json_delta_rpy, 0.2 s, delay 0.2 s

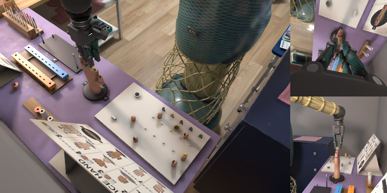R 651 -143 1053, -1 0 -100, 100 5 -1, 17. Camera 952 375 1628, -44 -37 -82, -67 74 2

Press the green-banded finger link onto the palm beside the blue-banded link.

{"arm": {"position": {"x": 0.2, "y": -0.3, "z": -2.6}, "grip": 0.00}}
